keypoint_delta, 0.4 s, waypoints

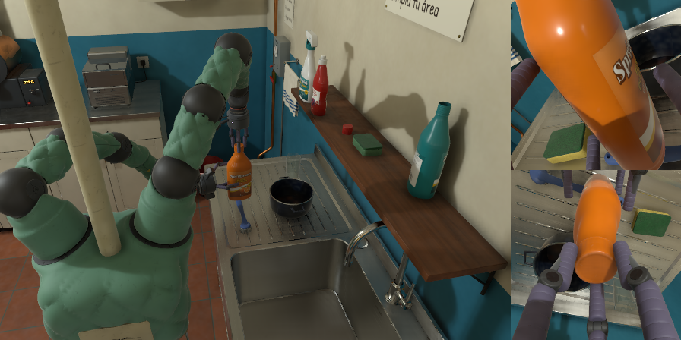R -64 757 1314, 0 100 0, -88 0 48, 38. L -90 903 1315, 90 0 43, 43 -1 -90, 102. Camera 1970, 0 55 83, 100 0 0

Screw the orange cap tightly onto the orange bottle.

R553484546489499517513499486 L500500500
